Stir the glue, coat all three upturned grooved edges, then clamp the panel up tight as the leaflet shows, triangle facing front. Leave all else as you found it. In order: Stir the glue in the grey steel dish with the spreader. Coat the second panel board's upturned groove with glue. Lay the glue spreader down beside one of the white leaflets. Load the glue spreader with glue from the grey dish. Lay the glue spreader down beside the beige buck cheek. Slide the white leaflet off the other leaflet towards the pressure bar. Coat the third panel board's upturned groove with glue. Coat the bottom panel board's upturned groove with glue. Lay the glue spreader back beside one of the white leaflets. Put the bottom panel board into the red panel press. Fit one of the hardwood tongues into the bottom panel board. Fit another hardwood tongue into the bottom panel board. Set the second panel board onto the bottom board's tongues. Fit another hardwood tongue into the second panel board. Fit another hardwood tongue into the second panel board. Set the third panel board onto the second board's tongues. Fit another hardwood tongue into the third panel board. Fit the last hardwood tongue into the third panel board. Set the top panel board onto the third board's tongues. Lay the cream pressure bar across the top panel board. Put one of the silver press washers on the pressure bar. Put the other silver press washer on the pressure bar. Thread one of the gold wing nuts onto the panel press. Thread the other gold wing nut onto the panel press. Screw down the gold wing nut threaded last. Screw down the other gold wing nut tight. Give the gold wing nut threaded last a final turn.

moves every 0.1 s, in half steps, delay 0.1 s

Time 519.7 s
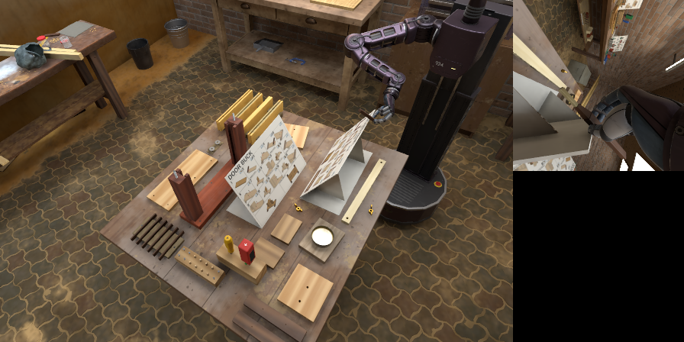C550 R609744516415542467536498407009t511527605i520548605m505549605r491535547l484529549e597706602

B500498501
hold
B500499500
hold
hold
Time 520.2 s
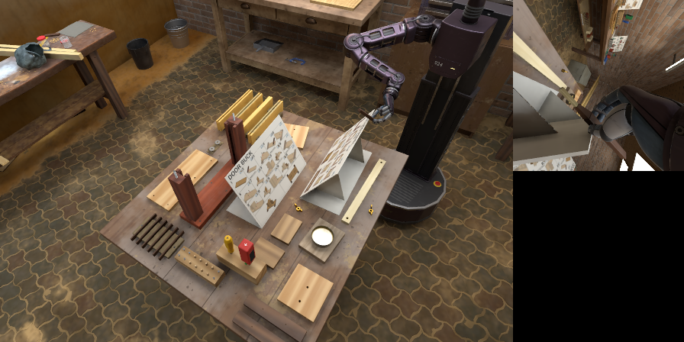C550 R609744516416542467536498407009t511527605i520548605m505549605r491535547l484529549e597706602

B500499500
B500498501
B500497501
B499495501
B499493502
